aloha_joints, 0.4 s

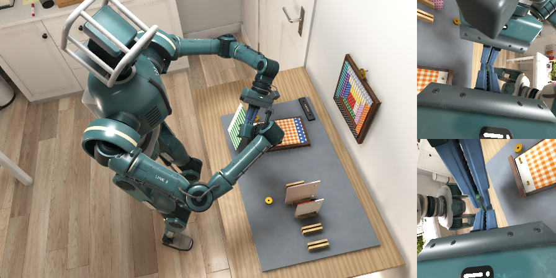R joints 65 14 -58 77 104 -102 -32, 418 16 199, -53 43 -74, 85 20 -49, 3. L joints 63 34 -54 97 107 -84 -10, 434 40 236, -24 -68 -69, -85 -21 49, 3. Torso joints 462. Base. Camera 561 -698 1237, -21 53 -82, 97 21 -11
[1.097, 0.599, -0.947, 1.685, 1.862, -1.459, -0.174, 0.03, 1.143, 0.247, -1.020, 1.336, 1.809, -1.781, -0.560, 0.03, 0.462, 0.000, 0.000, 0.000]

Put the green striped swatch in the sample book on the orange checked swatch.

[1.097, 0.599, -0.947, 1.685, 1.861, -1.458, -0.173, 0.00, 1.143, 0.247, -1.020, 1.336, 1.809, -1.782, -0.560, 0.19, 0.462, 0.000, 0.000, 0.000]
